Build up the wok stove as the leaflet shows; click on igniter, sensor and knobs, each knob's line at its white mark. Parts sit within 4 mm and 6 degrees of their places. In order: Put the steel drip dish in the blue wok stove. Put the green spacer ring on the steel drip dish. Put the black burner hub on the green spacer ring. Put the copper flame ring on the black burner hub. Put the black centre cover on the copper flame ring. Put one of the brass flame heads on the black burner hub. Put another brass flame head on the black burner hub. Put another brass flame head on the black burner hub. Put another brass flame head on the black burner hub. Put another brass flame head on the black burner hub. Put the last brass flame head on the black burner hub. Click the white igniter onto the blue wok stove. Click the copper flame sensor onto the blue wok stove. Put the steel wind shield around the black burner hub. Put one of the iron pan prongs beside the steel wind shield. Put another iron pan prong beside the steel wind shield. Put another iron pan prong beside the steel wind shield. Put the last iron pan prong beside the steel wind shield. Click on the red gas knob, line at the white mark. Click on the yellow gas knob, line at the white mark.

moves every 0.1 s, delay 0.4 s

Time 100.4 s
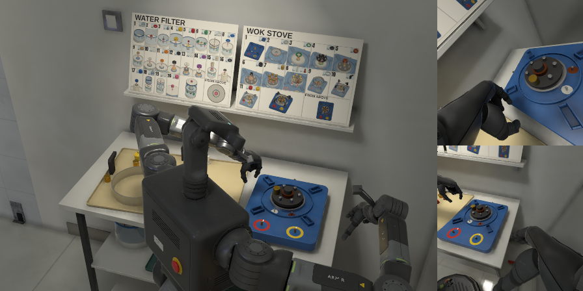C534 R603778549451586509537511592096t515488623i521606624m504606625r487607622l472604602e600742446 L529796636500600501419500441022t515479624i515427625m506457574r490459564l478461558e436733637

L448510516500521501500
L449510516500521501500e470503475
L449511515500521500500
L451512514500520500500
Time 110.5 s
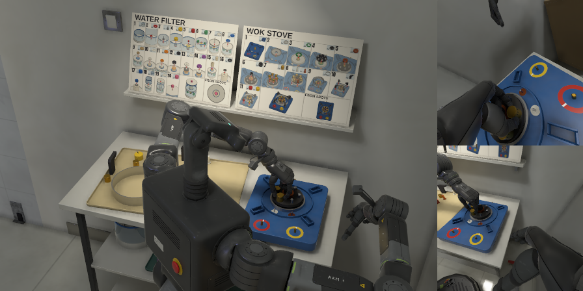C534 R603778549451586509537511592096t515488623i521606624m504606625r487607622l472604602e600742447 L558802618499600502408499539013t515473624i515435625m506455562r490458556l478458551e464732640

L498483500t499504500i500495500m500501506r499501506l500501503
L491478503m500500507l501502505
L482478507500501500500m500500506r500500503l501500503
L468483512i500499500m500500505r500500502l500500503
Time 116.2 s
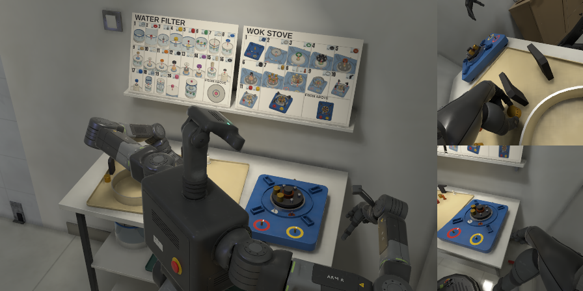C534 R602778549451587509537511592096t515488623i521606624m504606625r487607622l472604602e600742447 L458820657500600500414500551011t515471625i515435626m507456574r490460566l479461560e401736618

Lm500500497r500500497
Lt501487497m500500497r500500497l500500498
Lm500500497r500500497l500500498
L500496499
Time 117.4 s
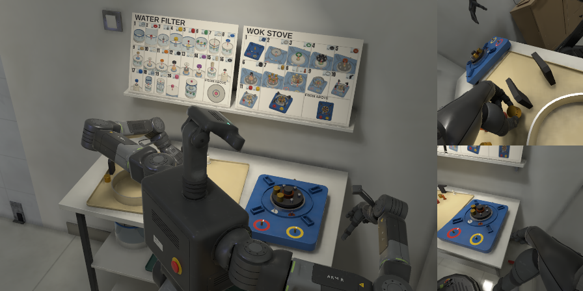C534 R602778549451587509537511592096t515488623i521606624m504606625r487607622l472604602e600742447 L458811657500600500414499551010t515470624i515435625m507456564r490459557l479460552e398735615

L560490487500493500500
L560491487500492500500
L559491487500492499500
L559491487500492499500
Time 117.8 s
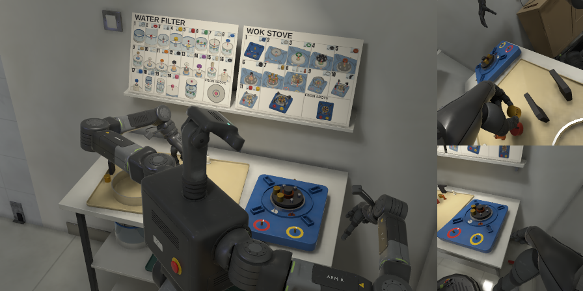C534 R602778549451587509537511592096t515488623i521606624m504606625r487607622l472604602e600742447 L469797655500600501412499547011t515470624i515435625m507455563r490458556l478458551e397735614

L559492487500492499500
L558494487501492500500
L559494487501492500500
L559494487501493499500e541496522
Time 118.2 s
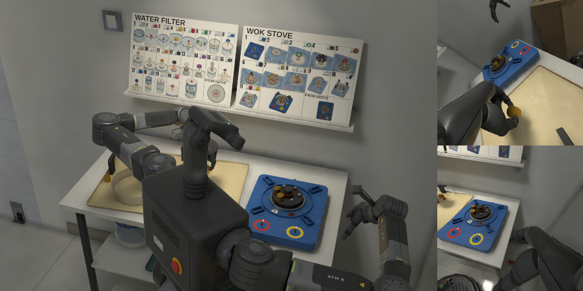C534 R602778550451587509537511592096t515488623i521606624m504606625r487607622l472604602e600742447 L492794650500600500407500537011t515470624i515435625m507455563r490458556l478458551e405734622

L559495487500492499500e544494520
L558496488500492499500e546494517
L558498487500492500500e549495515
L558498487501492500500e551494512
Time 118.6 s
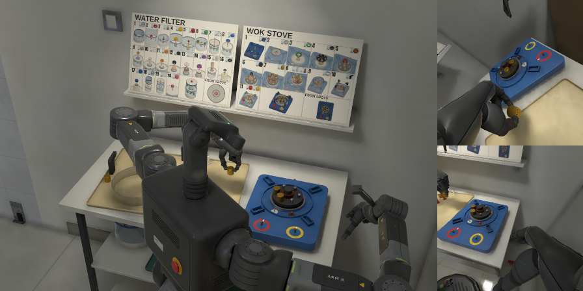C534 R602778550451587509537511592096t515488623i521606624m504606625r487607622l472604602e600742447 L516792645499600501404499527011t515470624i515435625m507455563r490458556l478458551e419733631

L554499487501493500500e549494508
Re500502500 L550499488501493499500e547495505
L543500490501494499500e542495502
L534505493501495500500
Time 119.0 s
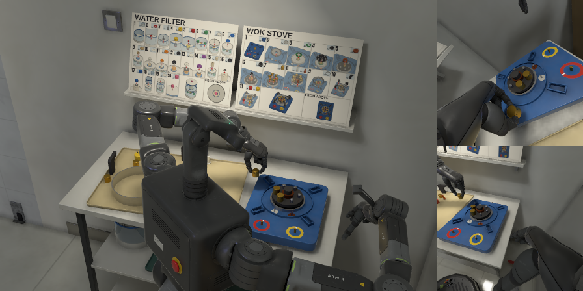C534 R603778550451586509537511592096t515488623i521606624m504606625r487607622l472604602e600741447 L539792640499600500401499517011t515470624i515435625m507455563r490458556l478458551e438731638

L524508495
L513514497500498500500
L505510498
hold
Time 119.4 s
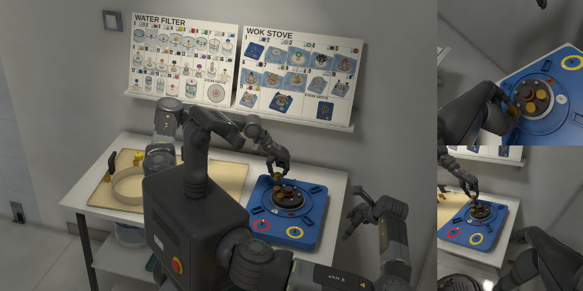C534 R603778549450586509537511592096t515488623i521606624m504606625r487607622l472604602e600742447 L559792636499600501400499508011t515470624i515435625m507455563r490458556l478458551e457729640

hold
hold
hold
L499499500
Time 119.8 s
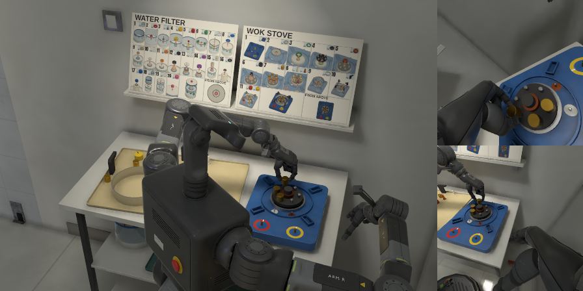C534 R603778549451586509537511592096t515488623i521606624m504606625r487607622l472604602e600741446 L564796635499600501400499506011t515470624i515435625m507455563r490458556l478458551e465730640

hold
L498498500
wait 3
L500500499
L500502499499500501500
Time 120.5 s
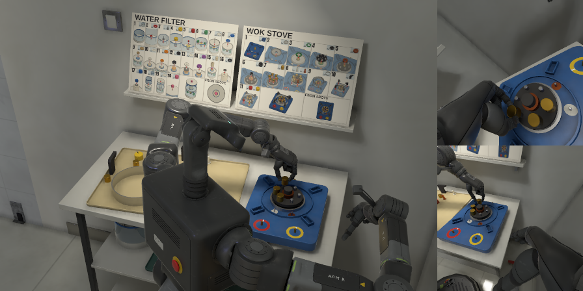C534 R603778549451586509537511592096t515488623i521606624m504606625r487607622l472604602e600741446 L564796635499600501400499506011t515470624i515435625m507455563r490458556l478458551e464730640

L500504499498500502500t502487496r500499500
L500505499
L500505500
L499505500
L499505499
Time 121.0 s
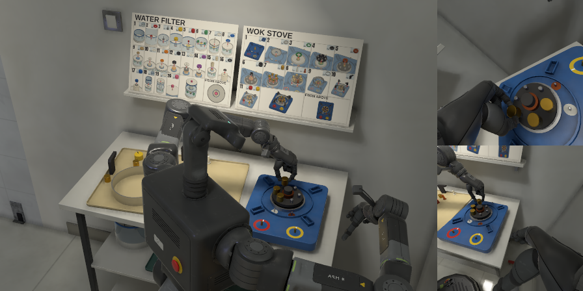C534 R603778549451586509537511592096t515488623i521606624m504606625r487607622l472604602e600741446 L564797635499600501400499506011t515470624i515435625m507455563r490458556l478458551e464731640

L499506499
L500505499
L500505499
L499505499
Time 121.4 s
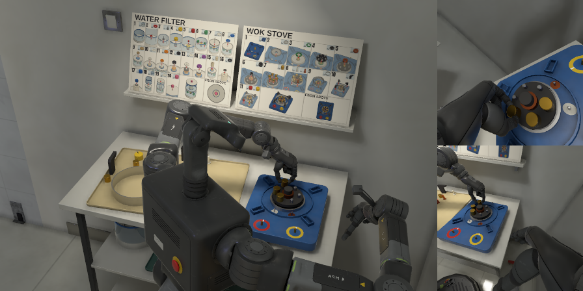C534 R603778549451586509537511592096t515488623i521606624m504606625r487607622l472604602e600741447 L564799635497600499400497506011t515470624i515435625m507455563r490457556l478458551e465732640

L499504499
L499502500
hold
hold
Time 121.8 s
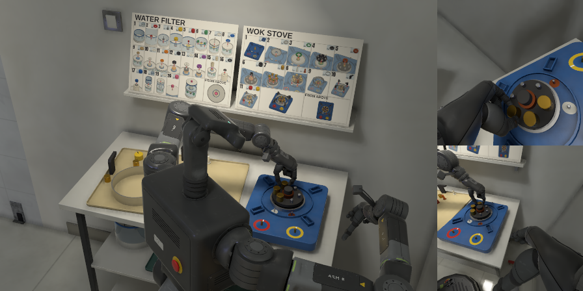C534 R603778549451586509537511592096t515488623i521606624m504606625r487607622l472604602e600741447 L564802635497600499400497506011t515470624i515435625m507455563r490457556l478458551e466733640

L499502499t501492498i501506498
Lt500499500i500501500
L499502499t500501500i500499500
L499500499t500502500i500498500
L499498499t500502500i500498500
L499494499t500502500i500498500
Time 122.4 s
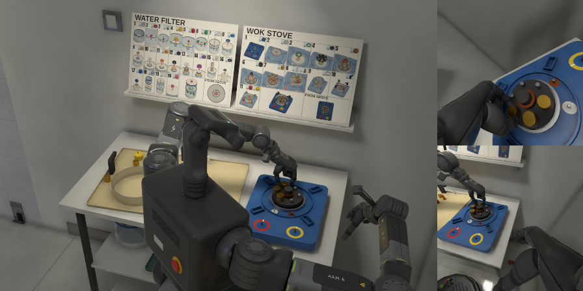C534 R603778549451586509537511592096t515488623i521606624m504606625r487607622l472604602e600741447 L564803635498600499400498506011t515471624i515436625m507455563r490457556l478458551e466733640

L499487500t500502500i500498500m500500501
L497480501500499500500t500503500m500501505r500500503l500501501
L489476505500496500500i500498500m500500506r500501504l501502505
L479477511500492500500m499500506r500502507l500502504e475487501
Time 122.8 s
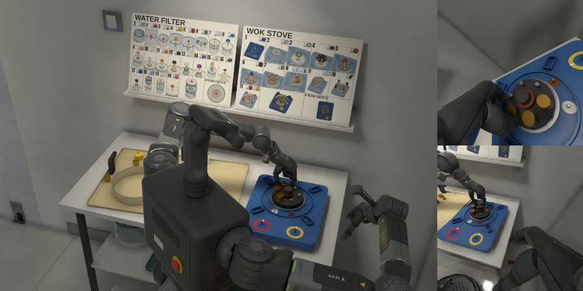C534 R603778549451586509537511592096t515488623i521606624m504606625r487607622l472604602e600742447 L564803635497600499400497506014t515473624i515433625m507455563r490457556l478458551e466734640

L465485518500488499500m499500506l501501506
L455495524500484499500m500500502r500500503
L449504527500482500500m500500502r500500502l501500504
L448505529500481500500m500500502r500500502l500500502
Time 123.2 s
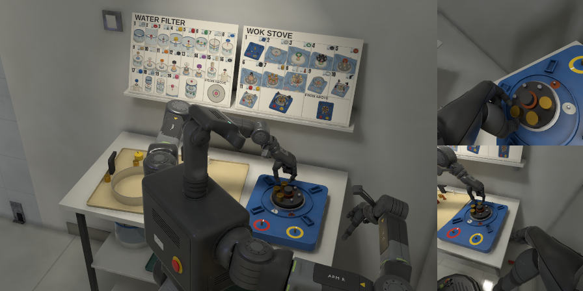C534 R603778549451586509537511592096t515488623i521606624m504606625r487607622l472604602e600741446 L562797636497600499400497504017t515476624i515431625m507456567r490457559l478459552e463731640

L448507528500481500500m500500502
L448507528500481500500r500501501
L448508527500481500500m500500501
L448508527501481500500
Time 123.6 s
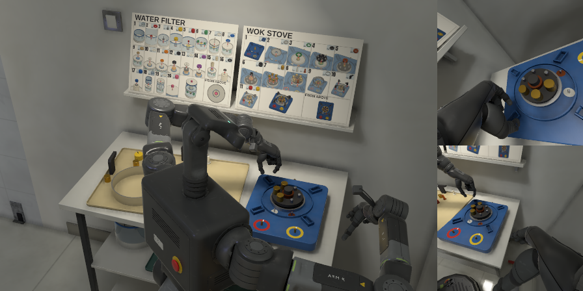C534 R603778549451586509537511592096t515488623i521606624m504606625r487607622l472604602e599741446 L546794645499600499401498483019t515476624i515430625m506456572r490459564l479461558e446730639

L448509528501481500500
L449510527501481500500e467507483
L449511528500481500500e470507483
L449513527500481501500e474505483
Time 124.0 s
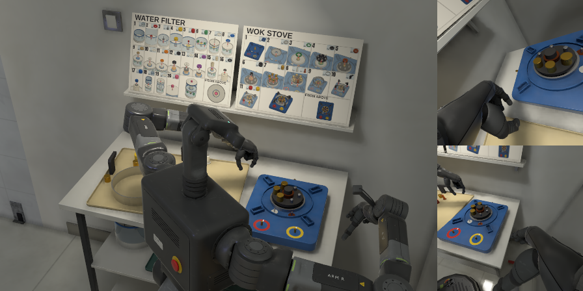C534 R603778550451586509537511592096t515488623i521606624m504606625r487607622l472604602e599741447 L528797655499600498408499461019t515476624i515430625m506456573r490459566l479461560e428732635

L449512527501481501500e478502484
L449513527501482501500e480502485
Re500501501 L453513525501483500500e483503487
L457512524501484500500e488502489
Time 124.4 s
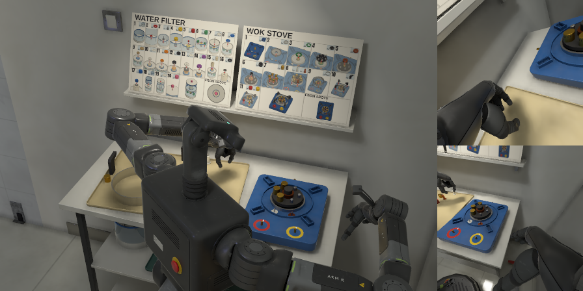C534 R602778549451586509537511592096t515488623i521606624m504606625r487607622l472604602e600742447 L505802668500600499424499436019t515476624i515430625m506456574r490460566l479461560e414734628

L462511521501486500500e491501492
L466511517501488500500e493501494
L474512513500490500500e497500496
L482511509500492501500e501501500
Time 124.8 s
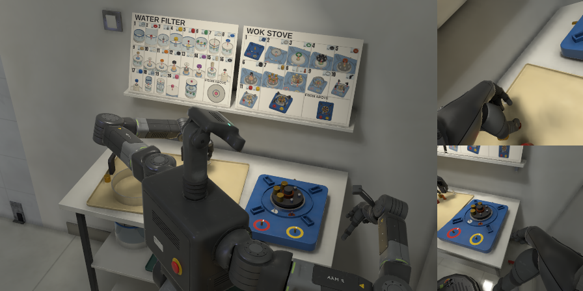C534 R602778549451587509537511592096t515488623i521606624m504606625r487607622l472604602e600743447 L485807679500600499442499418019t515476624i515430625m506456574r490460566l479461560e406735622

L491507505
L497502501
hold
hold
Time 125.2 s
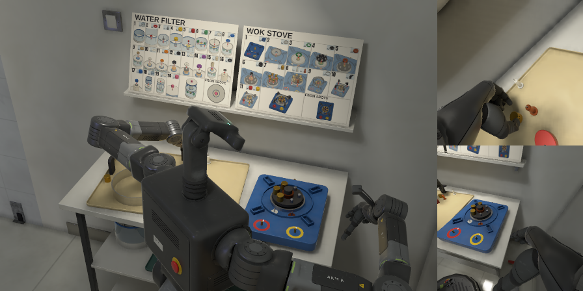C534 R602778549451586509537511592096t515488623i521606624m504606625r487607622l472604602e600743447 L471813687500600500457500410019t515476624i515430625m506456574r490460566l479461560e403735620

hold
hold
hold
L502499499
hold
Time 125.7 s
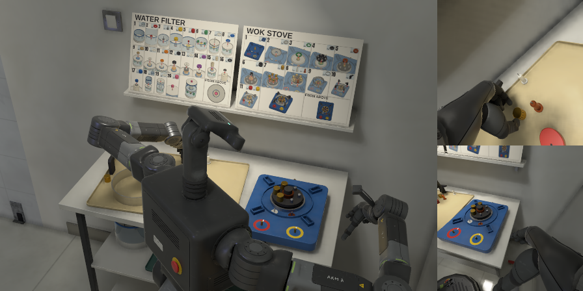C534 R602778549451587509537511592096t515488623i521606624m504606625r487607622l472604602e600742447 L469815688500600500461500408019t515476624i515430625m506456574r490460566l479461560e403735620

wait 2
L500502499t500503500i500498500
L500505499500500499500
L500509498
L501510498
L501509499
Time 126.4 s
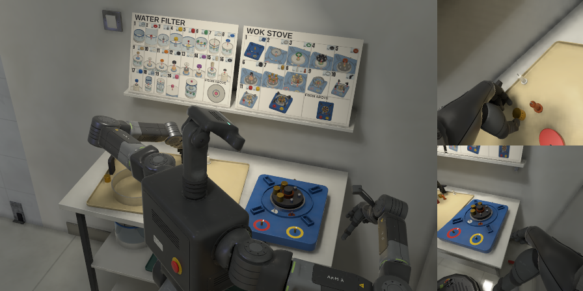C534 R602778550451587509537511592096t515488623i521606624m504606625r487607622l472604602e600742447 L469815688500600500461500408019t515476624i515430625m506456574r490460566l479461560e403735620

L501507499
hold
L500500499
hold
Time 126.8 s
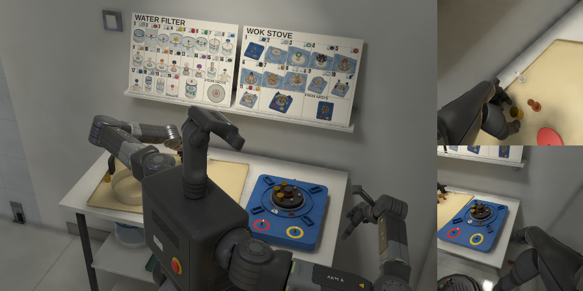C534 R602778550451587509537511592096t515488623i521606624m504606625r487607622l472604602e600742447 L469818688501600500461500408022t515479624i515428625m506456574r490460566l479461560e404735621

hold
Lt500494500i500504500
Lt500489500i500509500
Lt500489500i500510500
Lt500499500i499500500
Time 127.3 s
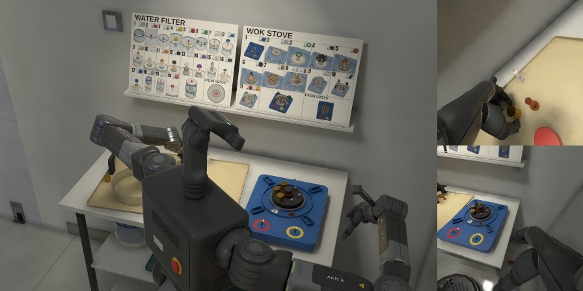C534 R602778550451587509537511592096t515488623i521606624m504606625r487607622l472604602e600742447 L469820688500600500460500408022t515479624i515428625m506456574r490460566l479461560e405735622

Lt501496499i501504499m500500499r500500499l500500499
Lt501490497i502509497m500500497r500500497l500500497
Lt501487496i502512496l501500497
Li501511497m500500497r500500497
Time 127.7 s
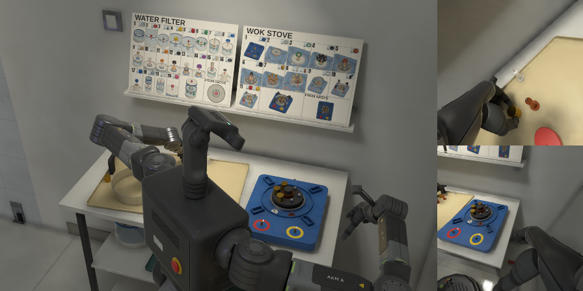C534 R602778549451587509537511592096t515488623i521606624m504606625r487607622l472604602e600742447 L469820688501600500461500408013t515472625i515433625m506456574r490460566l479461560e405735622

Lt501487497i501512497m500500497r500500497l501499498
Lt500492498i500508498m500500497l500500498
Lt500496499i500505499m500500497r500500497l500500498
Lm500500497l500500498
Lm500500497r500499498
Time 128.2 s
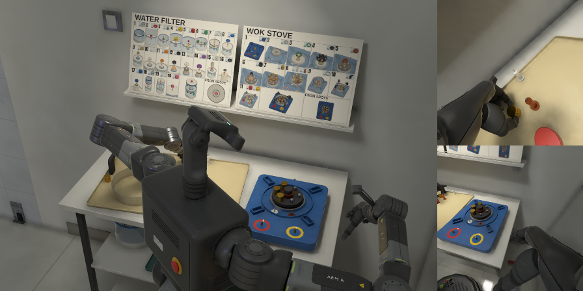C534 R602778550451587509537511592096t515488623i521606624m504606625r487607622l472604602e600742447 L469820688501600500461500408010t515470624i516435625m506456571r490460563l479461557e405735622

L501497499l500499499
L501490499
L502481499r499498499
L505472496500499500500
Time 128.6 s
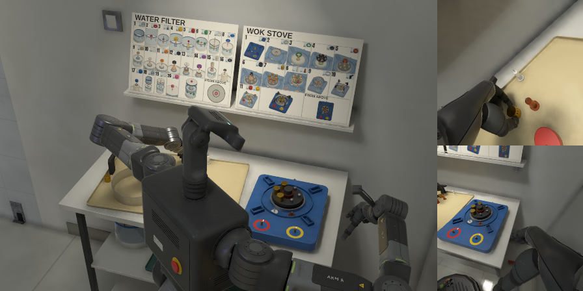C534 R602778549451586509537511592096t515488623i521606624m504606625r487607622l472604602e600742447 L469820688501600500461500408011t515471624i515434625m507456567r490460559l479460554e405735622

L511466493500497500500
L521464488500495500500
L530466484500493501500t500493499i501506499l500500499
L541472478500491501500t500492498i501508498m500499499r500500499
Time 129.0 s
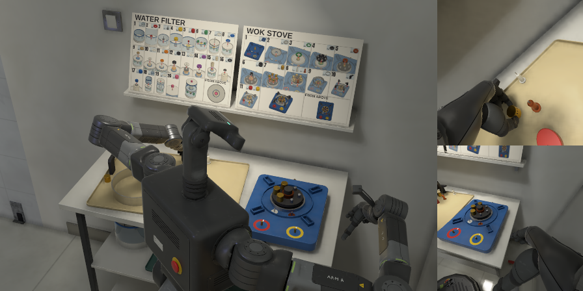C534 R602778550451586509537511592096t515488623i521606624m504606625r487607622l472604602e600742447 L470816688501600500461500408011t515471624i515434625m507456565r490458558l479459553e404735621

L547481475500489500500t501490498i502509498m500499498l500499499
L551486473500488500500t501489497i502511497r500499499l500499499
L551488473500488500500t501488497i502512497r500499499
L550489473500489500500i501513496m500500499
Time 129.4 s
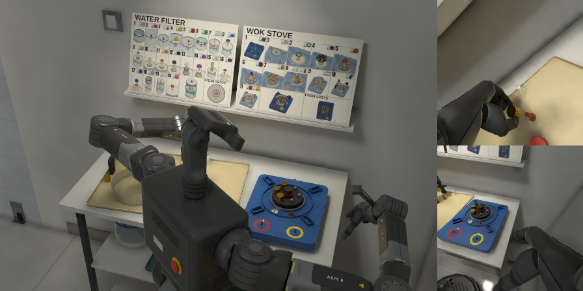C534 R602778549451587509537511592096t515488623i521606624m504606625r487607622l472604602e600742447 L477804684501600500466500406011t515471624i515434625m507456565r490458558l478459553e403735620

L550489473500488500500t501487496i501514496e550491525
L551489472500488500500i502513496e557489523
L551489473500488500500e559490519
L550492472500488501500e562491515
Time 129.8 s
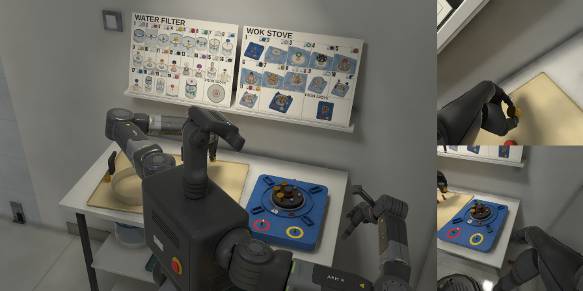C534 R602778550451587509537511592096t515488623i521606624m504606625r487607622l472604602e600742447 L498797673501600500484500401011t515470624i516434625m507455563r490457556l478458551e415734629

L550491473500488500500
L550492473500488500500
L550492472500489500500
L550493472500489500500
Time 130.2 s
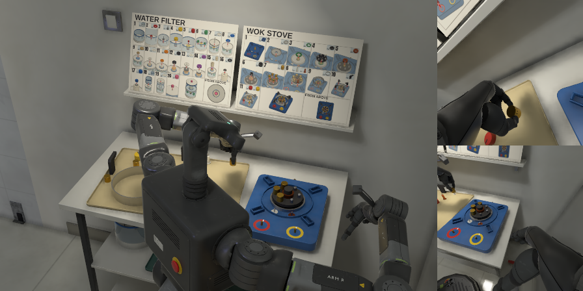C534 R603778550451586509537511592096t515488623i521606624m504606625r487607622l472604602e600742447 L518794662501600500500500400011t515470624i516435625m507455563r490457556l478458551e437730638

L550494472500488500500e565497489
L549495473500488500500e564497484
L549495473500488500500
L546497475500489500500
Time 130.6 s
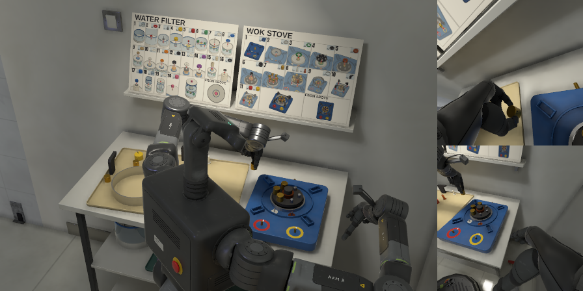C534 R603778550451586509537511592096t515488623i521606624m504606625r487607622l472604602e600742447 L539791651500600501516501401011t515470624i516435625m507455563r490457556l478458551e463728640

L542499476500490500500
L536503480501492499500
L530508483501493499500
L520513489501495499500
